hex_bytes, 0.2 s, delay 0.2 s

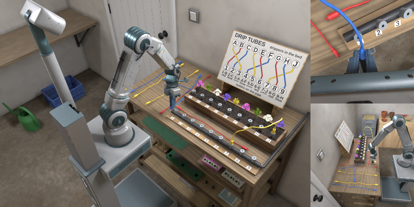R 3 1049 1112, -5 96 -28, 45 -23 -86, 13. Base. Camera 1149, -6 68 73, 100 9 0

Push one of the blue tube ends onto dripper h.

935A5A7B776A96D89DFF3800800800
